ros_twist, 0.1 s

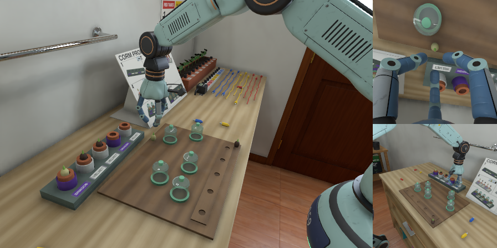R 593 -165 94, -1 0 -100, 27 96 0, 30, tips 0 -23 146, 20 12 146, -20 12 146. Base. Camera 279 454 481, 26 -83 -49, -93 -35 11

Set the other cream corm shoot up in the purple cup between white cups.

twist: {linear: {x: -0.007, y: 0.001, z: -0.045}, angular: {x: 0.00, y: 0.00, z: 0.00}}
gripper: {position: 0.030}
thumb: {thumb_x: 0.000, thumb_y: 0.000, thumb_z: 0.000}
index: {index_x: 0.000, index_y: 0.000, index_z: 0.000}
middle: {middle_x: 0.000, middle_y: 0.000, middle_z: 0.000}
cmd_vel: {linear: {x: 0.000, y: 0.000}, angular: {z: 0.00}}
